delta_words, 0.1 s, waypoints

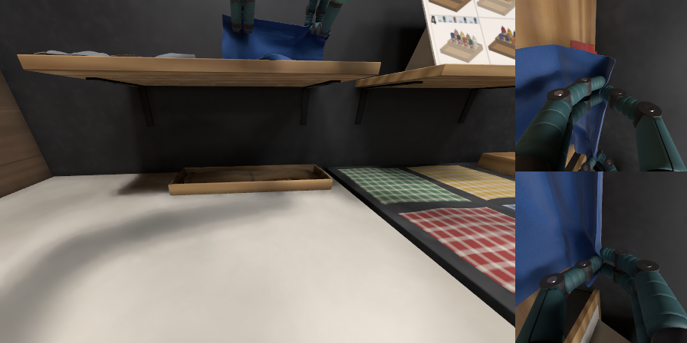R 124 -158 468, -11 34 93, -4 -94 34, 0, tips 0 -8 145, 12 6 147, -12 4 146. L -34 -158 453, -10 34 93, -4 -94 34, 0, tips 0 7 145, 12 -3 147, -12 -4 147. Base. Head -5 22. Camera 250, 0 38 93, 100 0 0

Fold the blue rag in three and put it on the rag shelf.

R right 5 down 11 near 12 tipnear 5 cw 1 tipright 1 open 1t500523486i500480489m500481490 L left 1 down 10 near 12 tipnear 5 open 1t500476486i500521488m500520489 B500500500 E502501
